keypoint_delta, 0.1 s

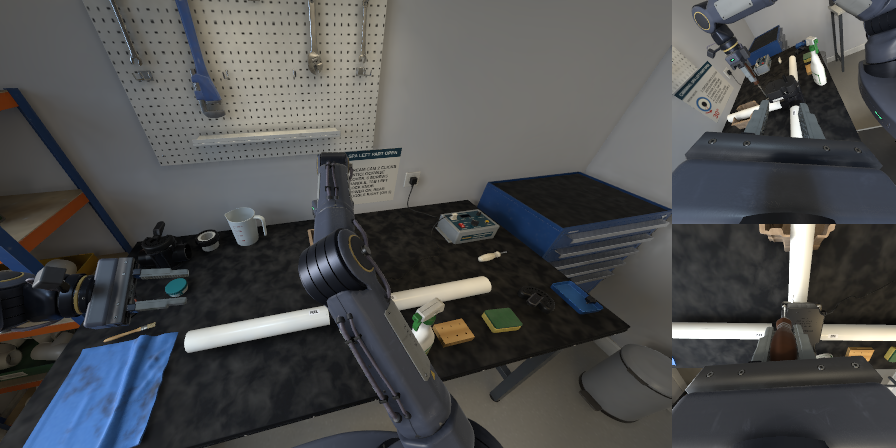R -9 462 557, -1 100 2, 95 0 31, 27. L -301 372 287, 89 30 35, 17 48 -86, 42. Base. Camera 745, 0 60 80, 100 0 0

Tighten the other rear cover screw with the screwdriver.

R499496503527500502471500493 L500500501500500499500500499
